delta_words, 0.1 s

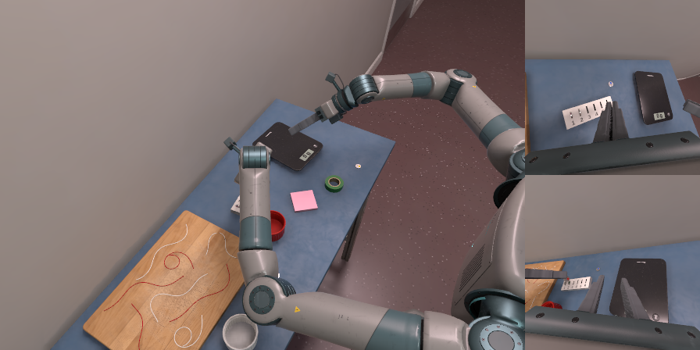R 96 898 970, -75 66 6, 44 43 79, 38. L -49 935 814, -6 82 56, 54 -45 71, 2. Base. Camera 1049, -1 76 65, 100 2 0

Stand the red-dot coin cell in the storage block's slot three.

R right 2 up 1 away 8 cw 2 tipright 2 L left 12 down 14 near 11 tipnear 4 ccw 5 tipleft 10 close 2 B500500500
